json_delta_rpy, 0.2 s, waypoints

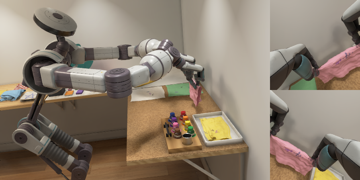R 914 -103 184, 16 1 -99, 99 1 16, 0, tips 16 41 152, 27 56 152, 9 56 79. L 915 101 183, 16 0 -99, -99 0 -16, 0, tips 22 -40 153, 28 -58 153, 9 -56 78. Base. Camera 589 -1621 759, -3 94 -34, 99 -2 -13

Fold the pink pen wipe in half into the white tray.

{"right": {"position": {"x": 10.1, "y": -36.3, "z": 2.1}, "rotation": {"roll": 0.0, "pitch": -3.2, "yaw": 0.0}, "thumb": {"thumb_x": 7.2, "thumb_y": 14.9, "thumb_z": -4.0}, "index": {"index_x": 1.7, "index_y": -10.4, "index_z": -4.4}, "middle": {"middle_x": 0.0, "middle_y": 0.0, "middle_z": -0.1}}, "left": {"position": {"x": 9.5, "y": -35.2, "z": 1.0}, "rotation": {"roll": -0.3, "pitch": -3.3, "yaw": 0.0}, "thumb": {"thumb_x": 1.2, "thumb_y": -16.6, "thumb_z": -4.9}, "index": {"index_x": 0.7, "index_y": 13.6, "index_z": -6.3}, "middle": {"middle_x": 0.0, "middle_y": 0.0, "middle_z": -0.1}}, "base": {"forward": -0.1, "left": -0.1, "turn_left": 0.0}}
